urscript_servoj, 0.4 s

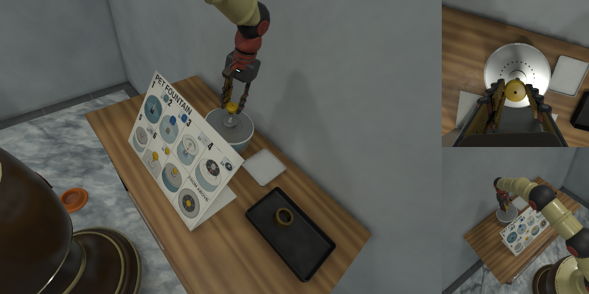R joints 22 49 18 59 1 55 -23, 729 -284 185, -1 1 -100, 0 -100 -1, 41. Torso joints 327. Base. Camera 190 -510 687, 56 25 -79, 54 -83 12
servoj([0.3893, 0.8508, 0.3157, 1.0267, 0.0106, 0.9538, -0.3971])
rq_move(176)
set_torso([0.327])
set_base([0.000, 0.000, 0.0000])

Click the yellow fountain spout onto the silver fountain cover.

servoj([0.3936, 0.8620, 0.3266, 1.0270, 0.0018, 0.9243, -0.3971])
rq_move(193)
set_base([0.000, 0.000, -0.0001])
